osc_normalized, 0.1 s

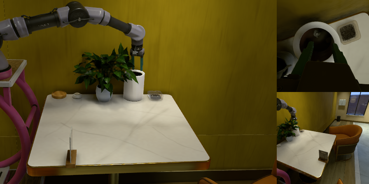R 993 216 953, 10 24 -97, 92 -38 0, 42. Camera 724 -1682 1571, 14 92 -38, 99 -12 6

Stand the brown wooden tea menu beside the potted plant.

[0.013, -0.007, 0.017, 0.000, 0.000, 0.000, -0.06]
